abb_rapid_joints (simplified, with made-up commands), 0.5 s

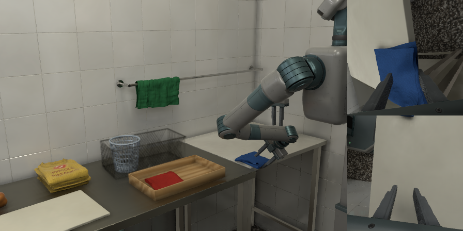R joints 82 47 -101 90 86 -75 -50, 633 -331 141, -3 -1 -100, 100 7 -3, 40. L joints 52 8 -110 109 7 -100 24, 483 -36 14, 67 4 -74, -74 -5 -67, 62. Torso joints 933. Base. Camera -764 1295 710, 83 -51 -24, -53 -85 -2
T_ROB_R: MoveAbsJ [82.4,46.6,-100.8,89.7,85.5,-75.3,-49.8], v10, fine, tool0;
T_ROB_R: g_MoveTo 40.3;
T_ROB_L: MoveAbsJ [52.2,8.4,-110.2,109.0,7.3,-99.9,23.9], v10, fine, tool0;
T_ROB_L: g_MoveTo 62.1;
Set_torso [933.0];
Set_base [0.0,0.0,0.0];

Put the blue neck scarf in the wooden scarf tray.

T_ROB_L: MoveAbsJ [52.1,8.1,-109.9,111.8,7.5,-102.9,23.9], v40, fine, tool0;
T_ROB_L: g_MoveTo 39.5;
Set_base [-0.1,0.0,0.0];
